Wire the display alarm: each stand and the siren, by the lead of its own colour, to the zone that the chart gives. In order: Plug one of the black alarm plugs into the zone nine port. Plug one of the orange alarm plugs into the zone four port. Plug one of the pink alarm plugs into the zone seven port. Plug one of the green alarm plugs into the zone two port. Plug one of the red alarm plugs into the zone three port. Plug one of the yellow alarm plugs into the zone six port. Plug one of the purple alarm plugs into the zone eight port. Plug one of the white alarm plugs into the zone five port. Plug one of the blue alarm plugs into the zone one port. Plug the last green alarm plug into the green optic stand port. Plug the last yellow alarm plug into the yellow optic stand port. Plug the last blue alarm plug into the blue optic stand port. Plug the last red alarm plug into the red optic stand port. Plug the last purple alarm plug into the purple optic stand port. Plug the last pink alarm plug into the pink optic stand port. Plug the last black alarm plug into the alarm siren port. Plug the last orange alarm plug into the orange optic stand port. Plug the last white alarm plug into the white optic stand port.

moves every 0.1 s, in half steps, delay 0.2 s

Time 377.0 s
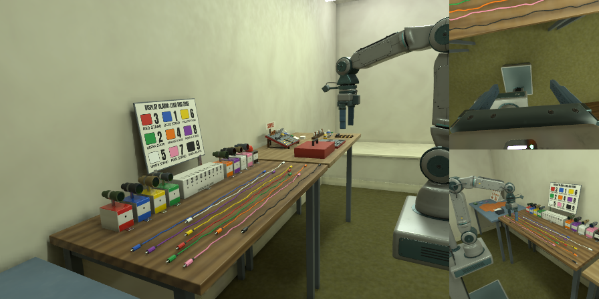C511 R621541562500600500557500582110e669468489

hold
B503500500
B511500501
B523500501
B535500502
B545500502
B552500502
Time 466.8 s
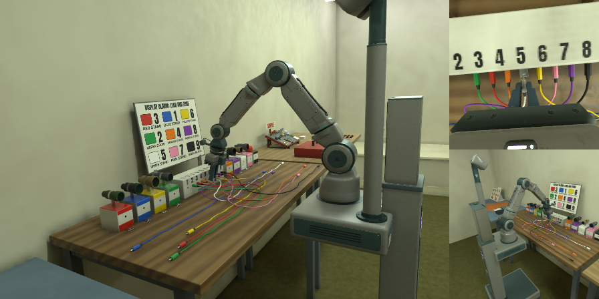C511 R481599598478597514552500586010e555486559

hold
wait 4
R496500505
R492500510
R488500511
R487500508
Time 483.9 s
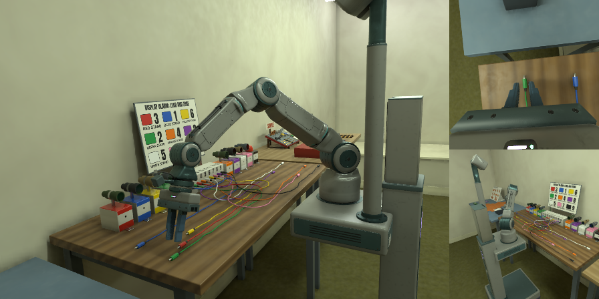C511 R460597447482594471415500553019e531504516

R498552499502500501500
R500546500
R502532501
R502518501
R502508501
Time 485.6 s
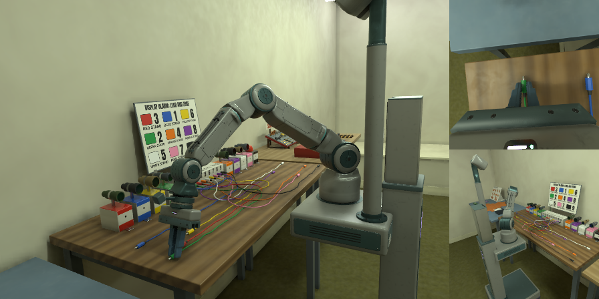C511 R460607446482594471415500553010e528509514

R503414552500520500500
R504446592500536500500
R504478618500546500500
R502496623500550500500
R504500618501552498500
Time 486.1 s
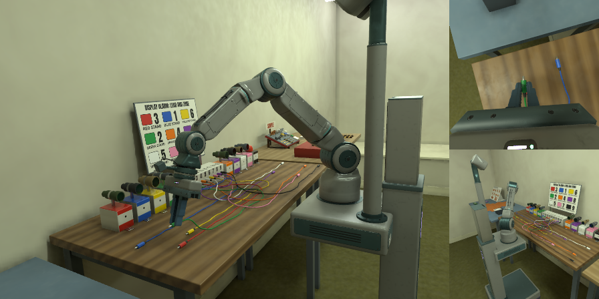C511 R460590461476594476428499570010e537496520

R504502613501554498500
R503500609502554501500
R504500605502554501500
R504502605500554500500
R504502607500552500500
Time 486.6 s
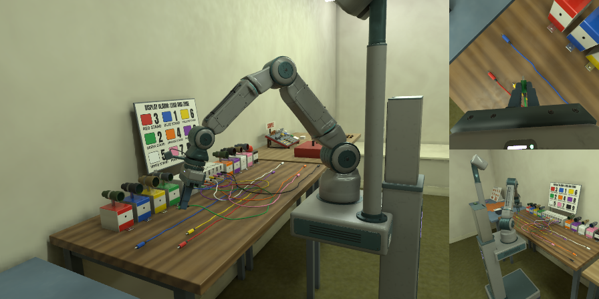C511 R461590492467594490470500595010e548487525

R503500609502552501500
R502500611503554499500
R501504614501554498500
R494508623500552500500
R481518618500546500500
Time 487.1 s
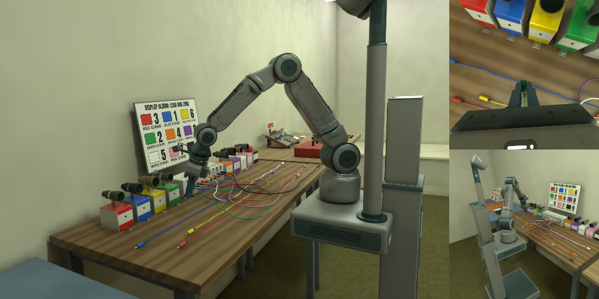C511 R462590522467594507520500598010e553483526

R464530600502536501500
R456536574502524501500
R460530543
R473520524
R483512511500500500500
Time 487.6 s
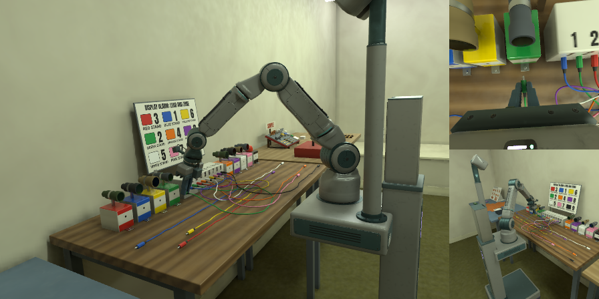C511 R454597548471594518552500586010e544489530

R492506504
hold
R500500500
hold
hold
hold
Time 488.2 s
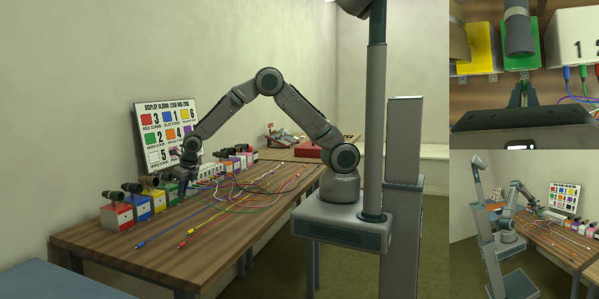C511 R451600550471594518552500586010e540493532

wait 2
R496498505
R490496509
R488498511
R487500508
R487500508
R487500508
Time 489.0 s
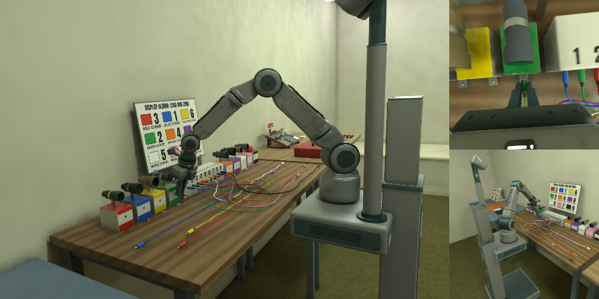C511 R449599552471594518552500586010e539494533

R484498509
R482500511
R482500511
R482500511
R487498506501500504500
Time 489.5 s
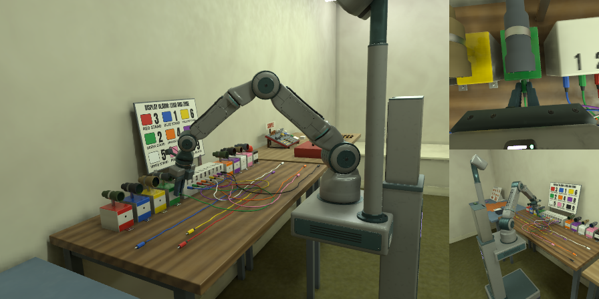C511 R447599553473595517552499586010e537496534

hold
hold
R492498504
R497498501
R500498500
R503498499
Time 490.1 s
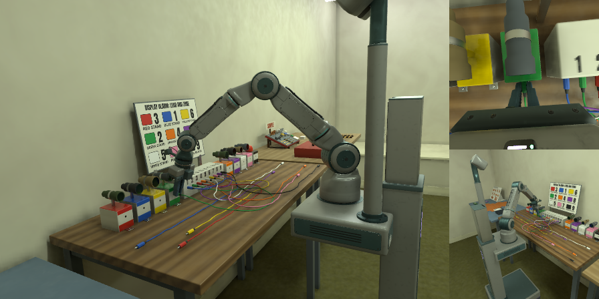C511 R447599553473595517552499586010e536496534

hold
hold
R502498501500500500510
hold
hold
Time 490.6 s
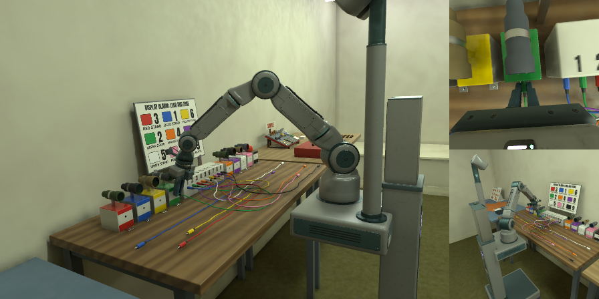C511 R447599553471594518552500586010e537495534

hold
R505492498
R513474494
R522450480500490500500
R532430467500472500500
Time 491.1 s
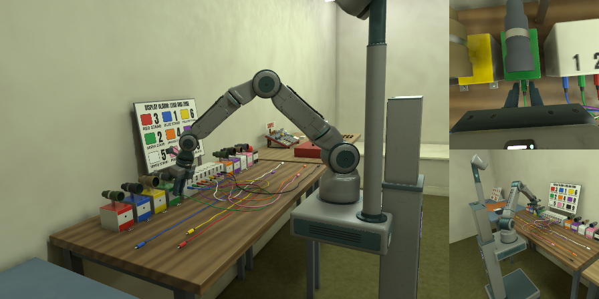C511 R448598553471594518552500586020e538495534

R536432451500458500500
R531450433500452500500
R525474422500450500500
R519492420500448500500
R516500423498448499500
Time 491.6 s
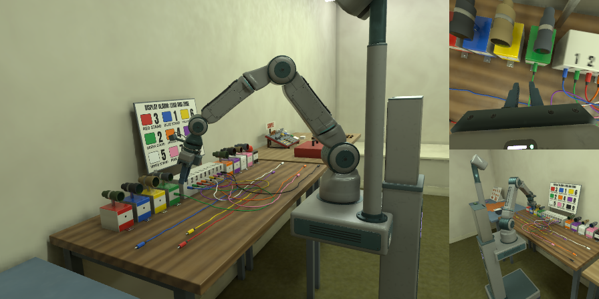C511 R456583539466594508522500598020e551484535

R514504422499448497500
R513504424500448500500
R515504425500448500500
R514504427498450499500
R513504424498450499500
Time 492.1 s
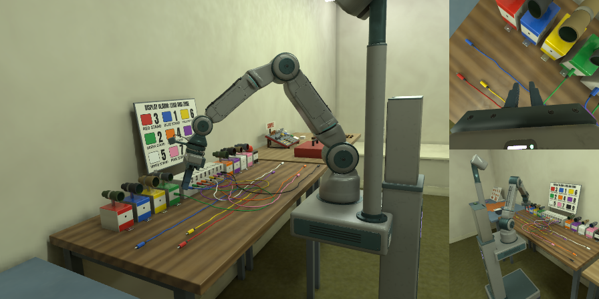C511 R460583518467594491473499596020e554483537

R514508420498448499500
R515514419500448500500
R516528421500452500500
R517544425498456499500
R514548441498464499500
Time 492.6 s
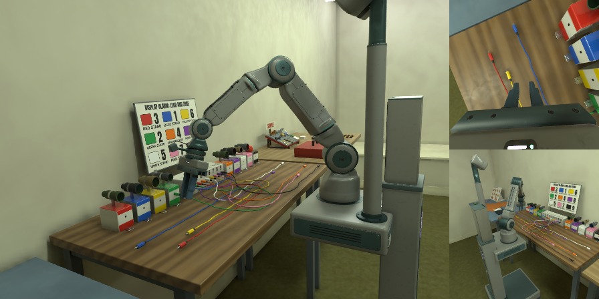C511 R464586497475594477431500573020e550485539

R508540463500478500500
R507526479499490502500
R506518489
R502510494
hold
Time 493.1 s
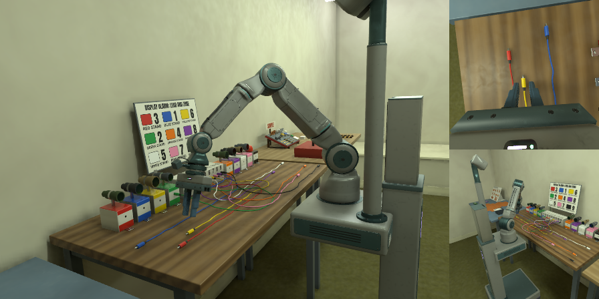C511 R467596485481594471416500555020e541492539

hold
hold
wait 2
R502520501501498498500
R502542501
R500552500
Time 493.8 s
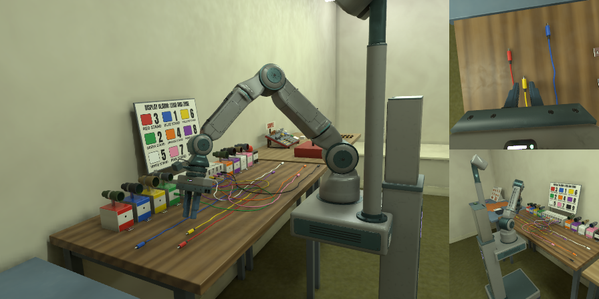C511 R467597485481594471416500555020e541492538

R500546500
R502532501
R500518500
R500508500
hold
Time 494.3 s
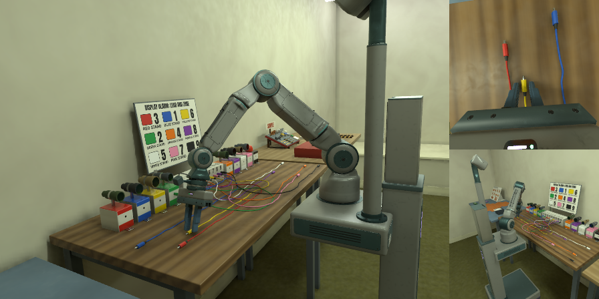C511 R467608485482594471416500554020e536497538

hold
hold
hold
R500500500500500500480
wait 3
R500488500
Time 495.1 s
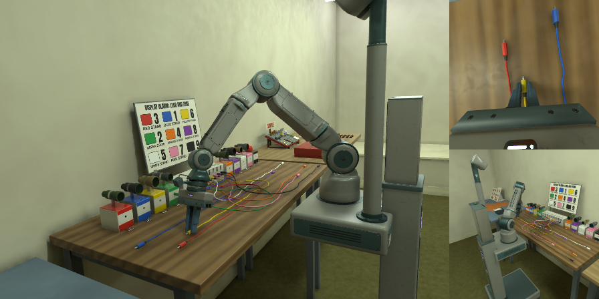C511 R467609485482594471416500554010e535498538

R500468500
R499444504500508500500
R499424510500526500500
R492424523500540500500
R486442540500548500500
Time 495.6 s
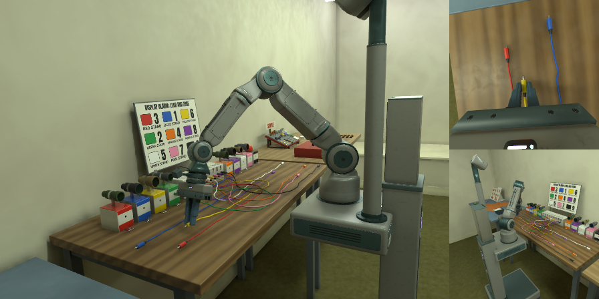C511 R466600485480594472419500559010e538494538

R479468554500552500500
R477488560502552501500
R477498560502552501500
R478500558500552500500
R478502558500554500500
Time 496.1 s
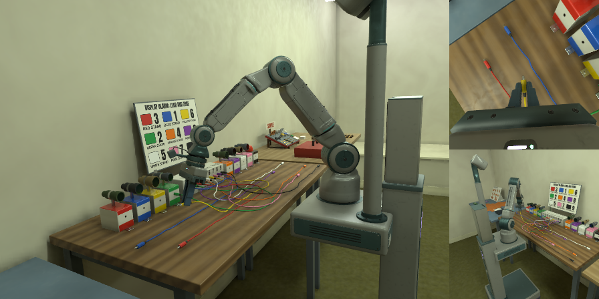C511 R462590498470594484453500589010e548486533

R479502556502554501500
R479502556502552501500
R476504557500552500500
R472510558500552500500
R464514557500552500500
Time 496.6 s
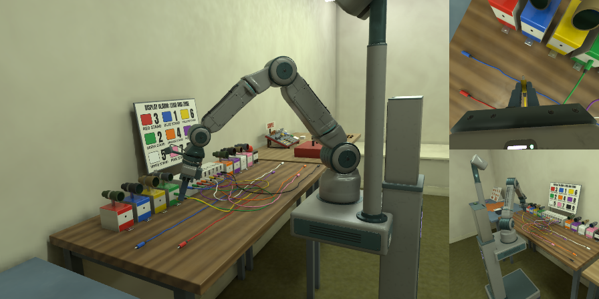C511 R456590513466594500502500600010e549486527

R459520554502550501500
R455526552502548501500
R456528542500536500500
R464524530500520500500
R475518519
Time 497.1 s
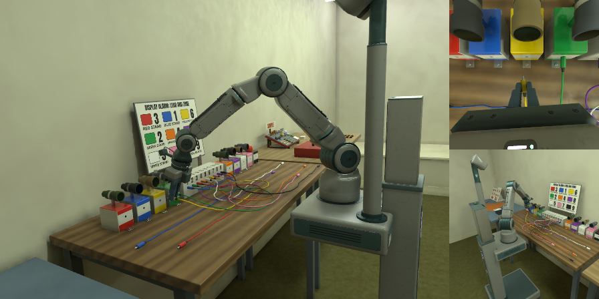C511 R447595527469594515543500590010e540494521

R484512509
R492506506
hold
hold
hold
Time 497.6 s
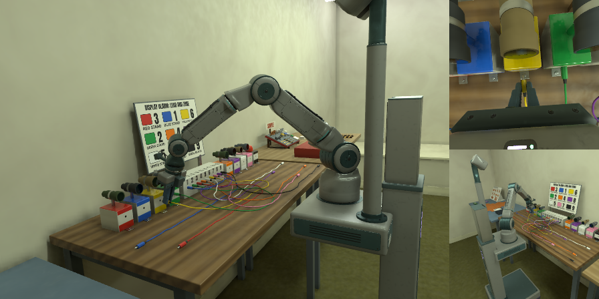C511 R440599532471594517551500586010e534500521

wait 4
R494498504500502500500
R490498509
R488500511
R486500510
R487500508
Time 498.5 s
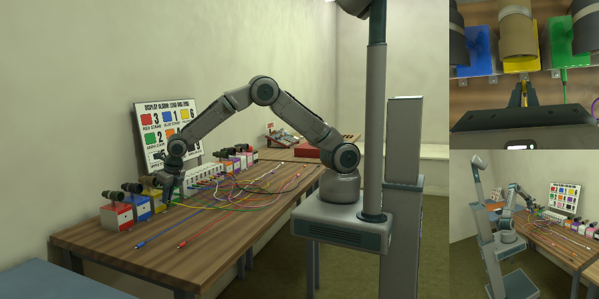C511 R439599533471594517552500585010e533500522

R487500508
R484500509
R482500511
R482500511
R482500511
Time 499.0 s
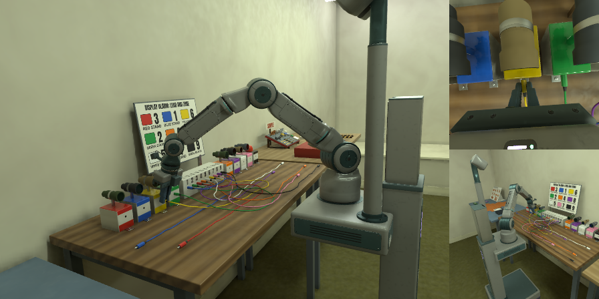C511 R437599534472595517552500585010e531503523

hold
hold
R492500504
R497500501
R500500500
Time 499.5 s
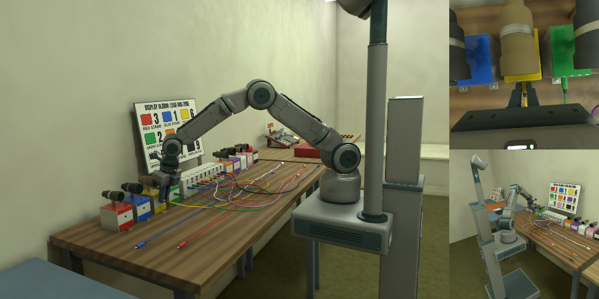C511 R436599535472595517552500585010e530504523

R502498501
R502498501
hold
hold
R502498501500500500510
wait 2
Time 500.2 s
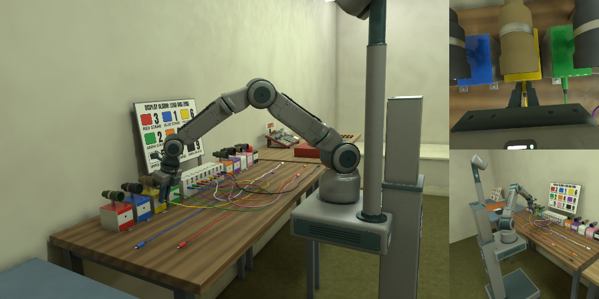C511 R436599535471594517552500586010e531503523

hold
R503490497
R513472494
R522448480502490501500
R527426458500472500500
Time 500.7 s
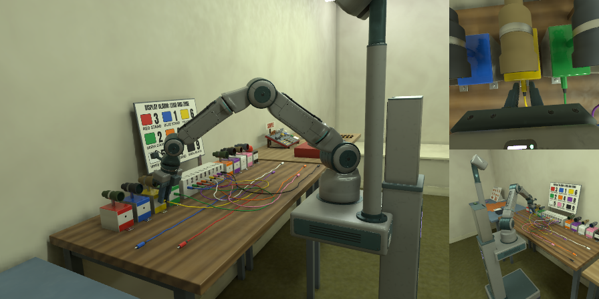C511 R436598535471594517552500586020e531502523

R520430435500458500500
R507454418500450500500
R492482406500448500500
R483496408500448500500
R482502411500446500500
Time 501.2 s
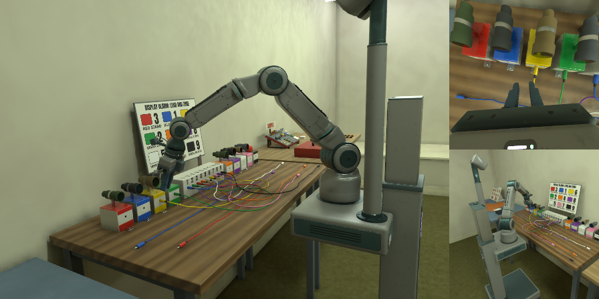C511 R441583521467594509526500597020e541493524

R481504413498446499500
R482504416498448499500
R483504414500448500500
R482506409500448500500
R481512407498448499500
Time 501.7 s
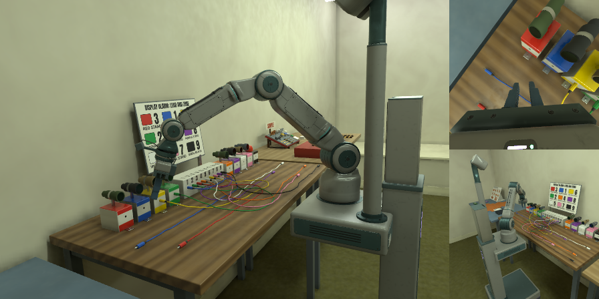C511 R436583497467594492476500597020e535498524

R482526409498450499500
R485544415499454502500
R490550429499464502500
R495542454500478500500
R498530476500488500500
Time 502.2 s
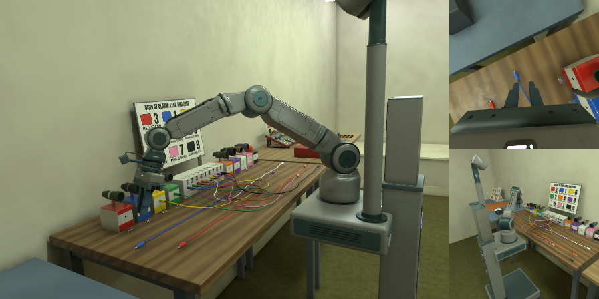C511 R431589472474594478435500576020e525512520

R500518487
R500508494
R501504498
hold
hold
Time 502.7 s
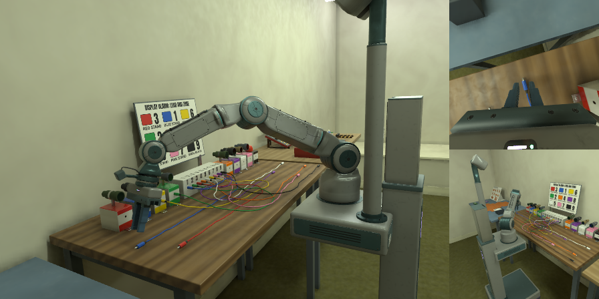C511 R431597465477594475426500568020e521519517

hold
hold
R503520503498486499500
R506540506498472499500
R504552508498474499500
R503546503499482502500
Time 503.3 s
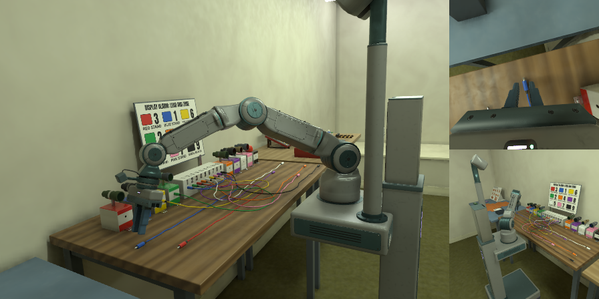C511 R431600465479594473422500562020e520520518

R502532501500490500500
R502518501
R500508500
R500502500
hold
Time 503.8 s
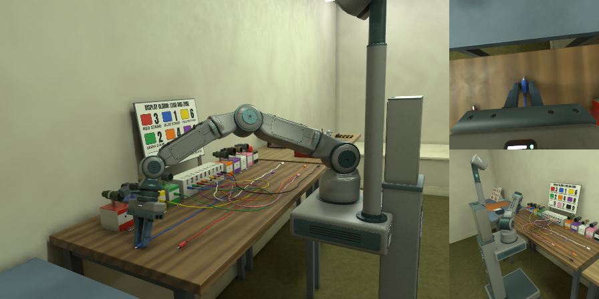C511 R432609466482594471415501553020e517526520

hold
hold
R500500500500500500480
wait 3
R502488501
R502468501
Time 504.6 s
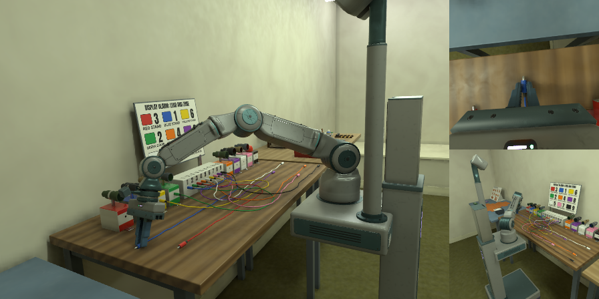C511 R432609466482594471415500553011e517526520

R501444503499510502500
R502426507500528500500
R506426521500542500500
R508442539500548500500
R512464553500552500500
